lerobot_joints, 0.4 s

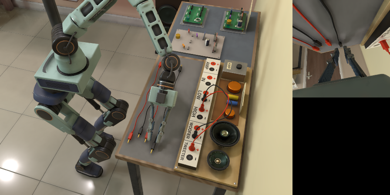R joints -28 47 -50 107 -27 37 -75, 485 -292 895, -6 -76 -64, 100 -7 -1, 21. Torso joints 276. Base. Camera 630 -831 1801, -19 61 -77, 97 24 -5
{"j1.pos": -28.3, "j2.pos": 46.9, "j3.pos": -50.4, "j4.pos": 106.6, "j5.pos": -26.5, "j6.pos": 36.8, "j7.pos": -75.2, "grip.pos": 15, "t1.pos": 276.3, "forward.pos": 0.0, "left.pos": 0.0, "turn_left.pos": 0.0}

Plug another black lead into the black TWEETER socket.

{"j1.pos": -26.6, "j2.pos": 49.6, "j3.pos": -49.4, "j4.pos": 106.5, "j5.pos": -26.3, "j6.pos": 34.2, "j7.pos": -73.9, "grip.pos": 15, "t1.pos": 276.3, "forward.pos": 0.0, "left.pos": 0.0, "turn_left.pos": 0.0}
